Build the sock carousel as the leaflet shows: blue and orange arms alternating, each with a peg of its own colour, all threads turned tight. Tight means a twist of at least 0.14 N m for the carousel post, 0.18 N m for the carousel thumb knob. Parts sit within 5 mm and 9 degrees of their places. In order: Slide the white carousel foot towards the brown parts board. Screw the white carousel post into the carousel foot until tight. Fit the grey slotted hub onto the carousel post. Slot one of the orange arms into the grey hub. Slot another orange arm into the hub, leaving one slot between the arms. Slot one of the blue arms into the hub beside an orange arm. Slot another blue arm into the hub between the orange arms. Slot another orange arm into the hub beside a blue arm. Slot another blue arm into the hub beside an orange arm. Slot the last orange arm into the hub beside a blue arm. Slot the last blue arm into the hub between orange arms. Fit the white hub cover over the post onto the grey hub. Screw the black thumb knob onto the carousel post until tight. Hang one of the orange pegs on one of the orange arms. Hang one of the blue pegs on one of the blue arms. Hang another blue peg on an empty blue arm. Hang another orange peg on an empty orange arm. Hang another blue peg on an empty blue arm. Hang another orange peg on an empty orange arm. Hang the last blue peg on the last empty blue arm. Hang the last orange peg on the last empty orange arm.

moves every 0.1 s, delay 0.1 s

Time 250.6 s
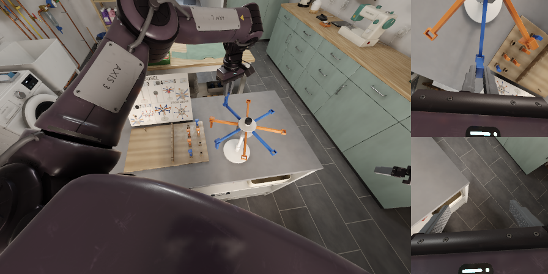C557 R643593277540583539586480453110e610512179 L525602378500600500415500447013e473519323 E522557

L498493498
hold
hold
L497498499
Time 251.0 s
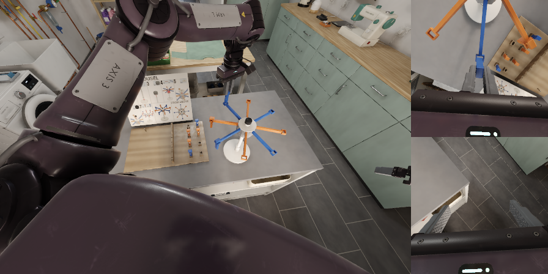C557 R643593277540583539586480453110e610511179 L525601377500600500416500447013e473518322 E522557

hold
L498498498
L499500496
L499502496
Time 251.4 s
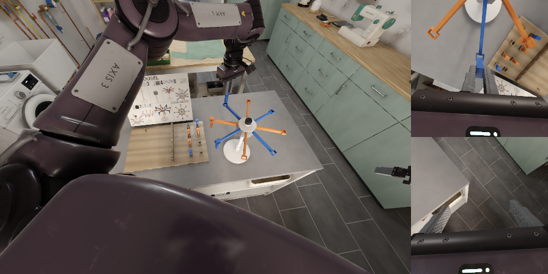C557 R643593277540583539586480453110e610511179 L525600377500600500416500446013e473518322 E522557

L499504497
L498507498
L498509499
L498506499
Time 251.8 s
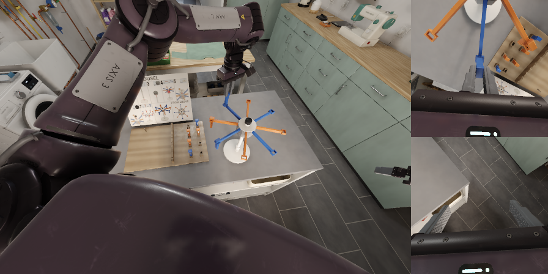C557 R643593277540583539586480453110e610511179 L525602377500600500416500446013e473519323 E522557

hold
hold
hold
L498500498
L498496498
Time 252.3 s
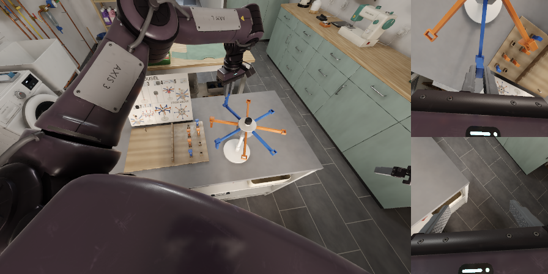C557 R643593277540583539586480453110e611512179 L526603377500600500416500446013e473519323 E522557

L498493499
L498491499
hold
hold
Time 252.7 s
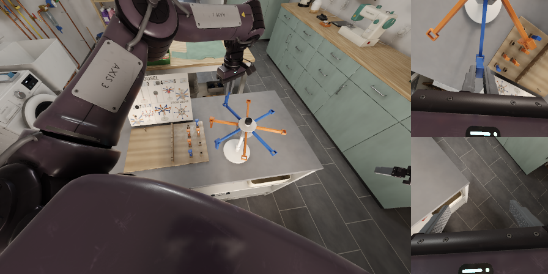C557 R643593277540583539586480453110e610511178 L525600377500600500416500447013e473518322 E522557

L498499498
hold
hold
hold
L497500498
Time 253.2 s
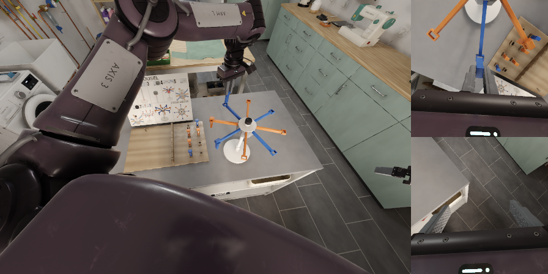C557 R643593277540583539586480453110e610511179 L526600377500600500416500446013e473518322 E522557

hold
hold
hold
L497500501
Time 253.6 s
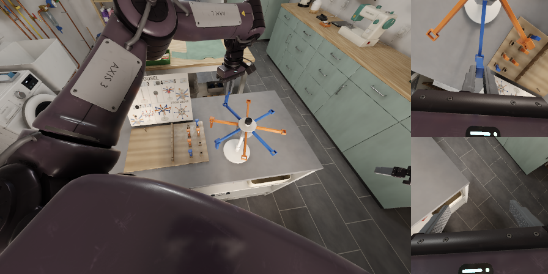C557 R643593277540583539586480453110e610511179 L525600377500600500416500447013e473518322 E522557

L496502502
L497503501
L498504499
L498507498
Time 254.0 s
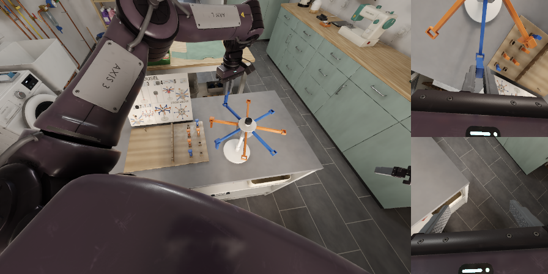C557 R643593277540583539586480453110e610511179 L525601378500600500416500446013e473519322 E522557

L498509498
L498506499
hold
hold
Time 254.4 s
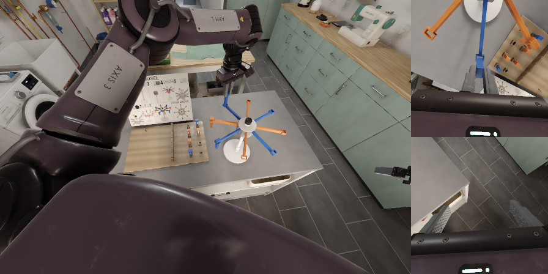C557 R643593277540583539586480453110e610511179 L525603378500600500416500446013e473520323 E522557

hold
L498505499
L497510499
L497516499
L497521499
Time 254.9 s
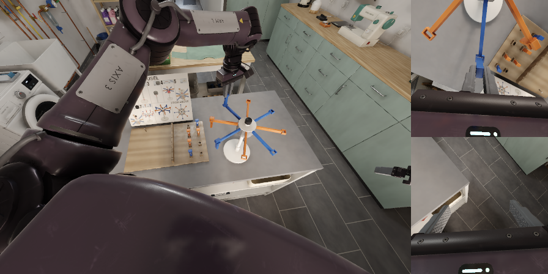C557 R643593277540583539586480453110e610512179 L525605378500600500415500447013e473521324 E522557

L497525499
L497527499
L497524499
L497520499
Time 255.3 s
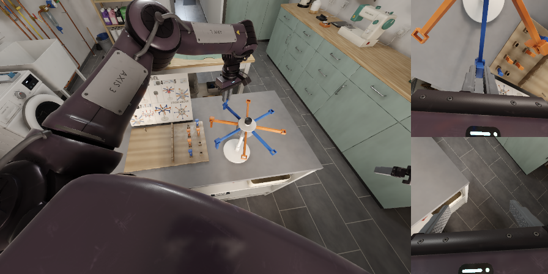C557 R643593277540583539586480453110e611512179 L525615378500600500416500446013e473527326 E522557

L497516499
L497513499
L497510499
hold
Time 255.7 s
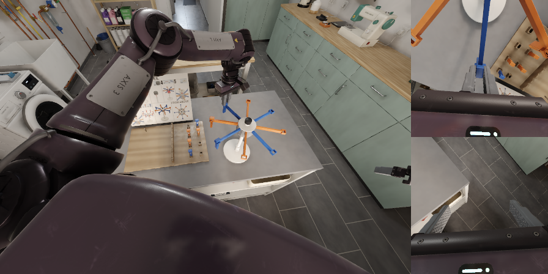C557 R643593277540583539586480453110e611512180 L525618379501600500416501446013e473528326 E522557

L497506499
L498502499
L498499498
L498496498500500500513
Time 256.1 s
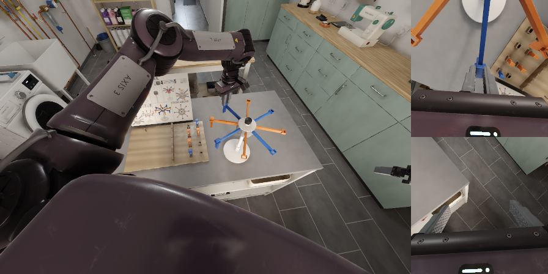C557 R643593277540583539586480453110e611512180 L525618378500600500416500446013e473528326 E522557

hold
hold
L497498498
hold
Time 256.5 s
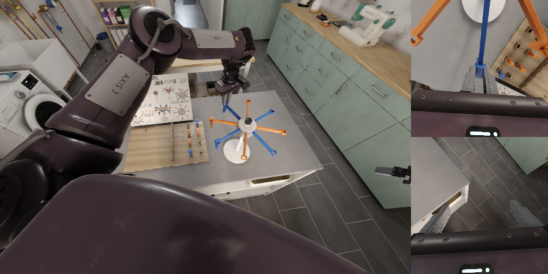C557 R643593277540583539586480453110e610511178 L525617378500600500416500447013e472527325 E522557

hold
hold
hold
L497492499500499500500
L494484498500497499503
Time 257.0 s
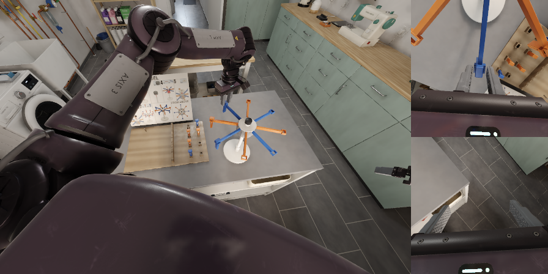C557 R643593277540583539586480453110e610511179 L525616378500600500416500446026e472527325 E522557

L481485495501492498500
L466493493500485496500
L455508492499476492500
L451523491499469490500
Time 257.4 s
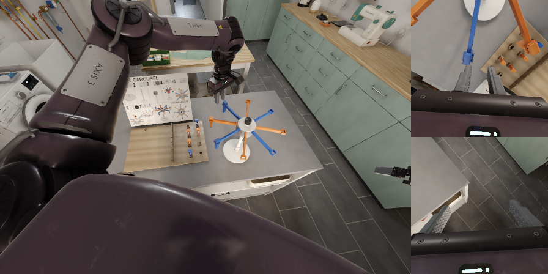C557 R643593277540583539586481453110e610511179 L515612376505600501427504432029e459523328 E522557

L455536492497464489500
L463545493496462487500
L471552494494463487500
L477552495493466488500
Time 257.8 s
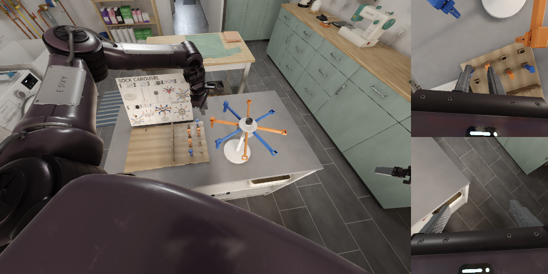C557 R644593277540583539586480453110e611511178 L498630373522598503474509404029e429534328 E522557

L481547496494474491500
L484538496496482494500
L488526497497489496500
L492516498499495497500
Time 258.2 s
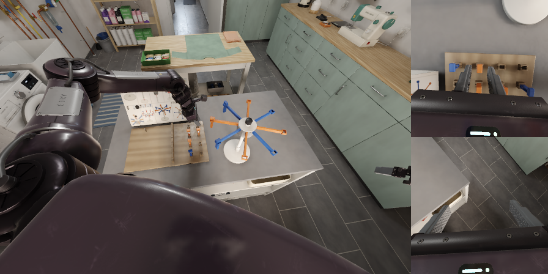C557 R644593277540583539586480453110e611511179 L490649371532595505511501401029e417548324 E522557

L497506499500498499500
L499501499e504498502
hold
hold
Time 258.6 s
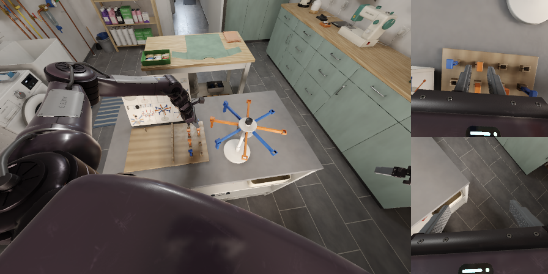C557 R644593277540583539586480453110e611511179 L489652372533594505514500401029e416550324 E522557

hold
hold
L500499499
hold
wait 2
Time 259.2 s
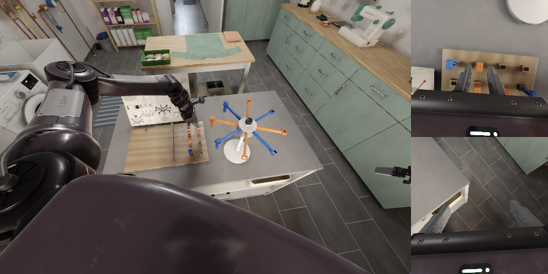C557 R644593277540583539586480453110e611511179 L489652372533594505514500401029e416550324 E522557

L500507499
L500516499500500499500
L499521499
L499521499
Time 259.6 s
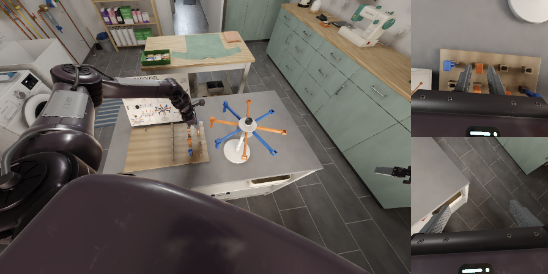C557 R644593277540583539586480453110e611511179 L489657372534594505514500401029e417552324 E522557

L499516499
L499509499
L499503499
hold
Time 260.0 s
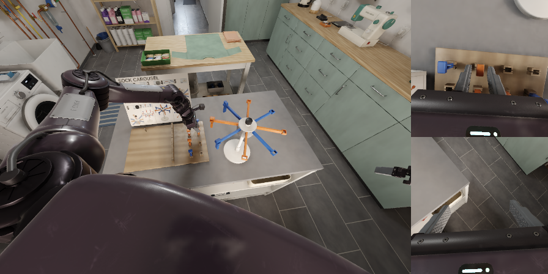C557 R644593277540583539586480453110e611511179 L489663371534594505514500401029e419555324 E522557

hold
L499499499500500500471
hold
L499500500
hold
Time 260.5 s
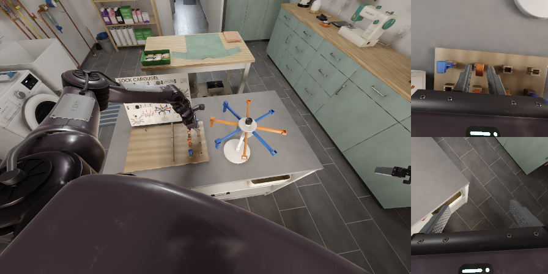C557 R644593277540583539586480453110e611511179 L489663371534594505514500401026e419556324 E522557

hold
hold
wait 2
L500489499
L501477500
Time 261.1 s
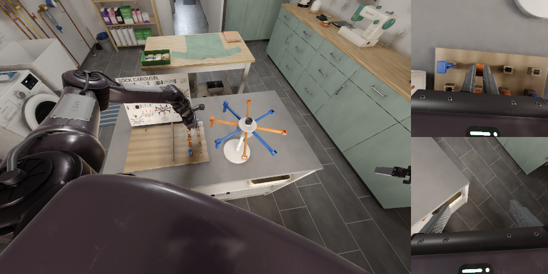C557 R644593277540583539586480453110e611511179 L489663372534594505514500401013e420556324 E522557

L506466505500496501500
L512458512499491501500e508482506
L522453519498486502500
L532451524498481503500
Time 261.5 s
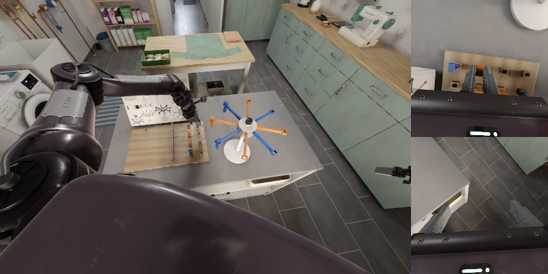C557 R644593277540583539586480453110e611512179 L493647376532594507524499403013e421548326 E522557

L537452525499476503500
L540452523500473503500
L542453518500472502500
L544453514500471501500e554480505
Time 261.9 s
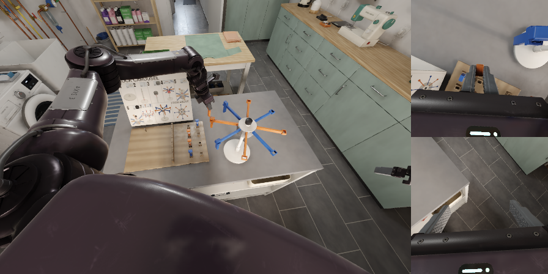C557 R644593277540583539586480453110e611512179 L508628385525596515553499415013e433543330 E522557

L546456509501471501500
L550458504502471500500
L553465496503473499500e567485488
L553470490503476499500e569482479
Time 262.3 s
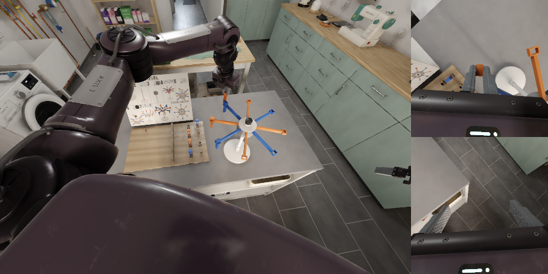C557 R643593277540583539586480453110e610511178 L529608390515596525585501447013e459535330 E522557

L548478486503481498500e564489476
L541486484503487498500e556497474
L527494486502492499500e540504478
L514497490501496499500
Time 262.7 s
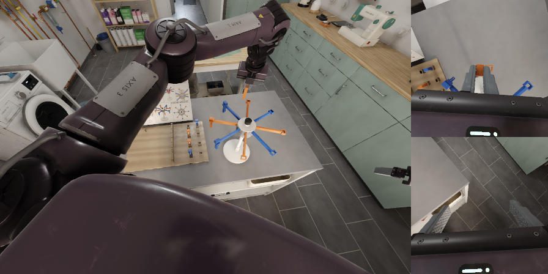C557 R643594277540583539586480453110e610512179 L553599384508594533597501475013e487530319 E522557

L504500495
hold
L497500498500500500500
hold
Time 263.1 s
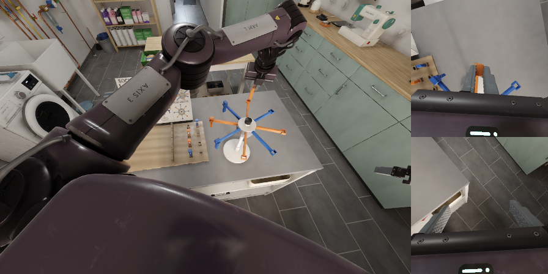C557 R643593277540583539586480453110e610511179 L556598383507594533597500477013e490530317 E522557

L498500497
L497502498
L496504498
L495504499
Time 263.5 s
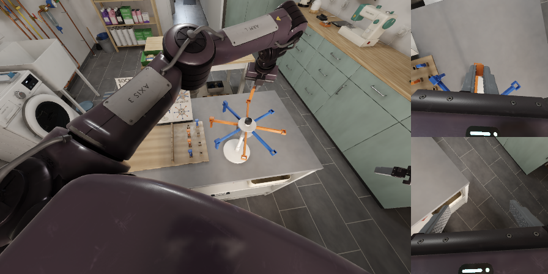C557 R643593277540583539586480453110e610511179 L556599383507594533597501478013e490531317 E522557

L496505499
L497507498
L498508497
L498505498
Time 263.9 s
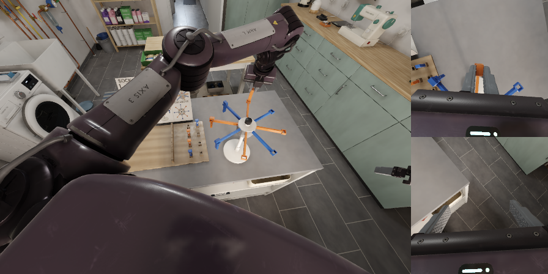C557 R643593277540583539586480453110e610511179 L555602383507594533597501478013e489532318 E522557

hold
hold
hold
L497506498
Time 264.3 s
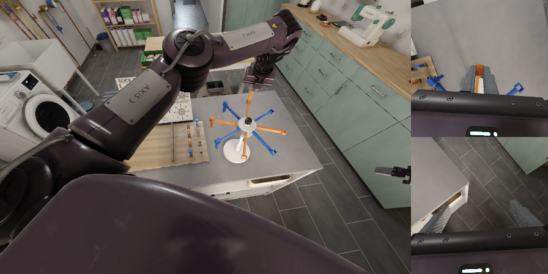C557 R643593277540583539586480453110e610511179 L556602383507594534597501478013e489533318 E522557

L497510498
L497516498
L497521499
L497526499
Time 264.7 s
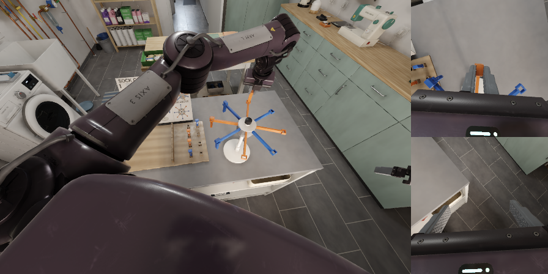C557 R643593277540583539586480453110e610512179 L556605383507594534597500478013e489534319 E522557

L497527499
L497524499
L497520499
L497516499
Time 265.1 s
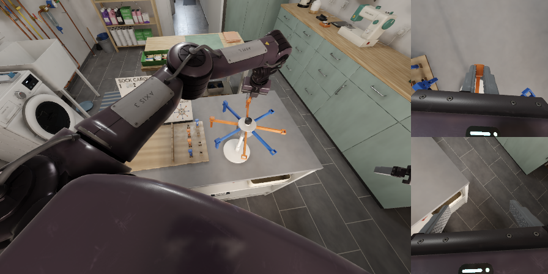C557 R643593277540583539586480453110e611512180 L556615383507594533597500478013e490540319 E522557

L497513499
L497510499
hold
L497506498
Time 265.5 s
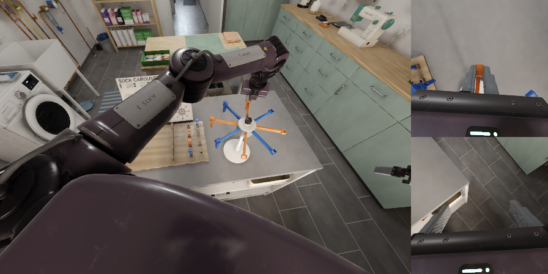C557 R643593278540583539586480453110e611512180 L556617384507594534597500478013e490541319 E522557

L497502498
L497499498
L497496498500500500513
L497496498
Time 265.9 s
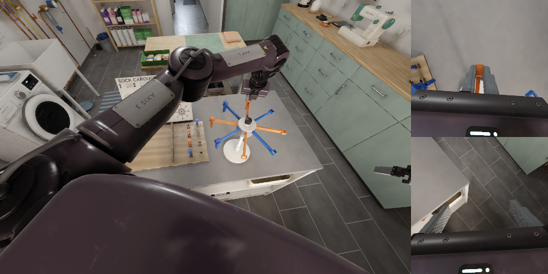C557 R643593277540583539586480453110e610512179 L556616383507594533597500478013e489540319 E522557

hold
L497498498
hold
hold
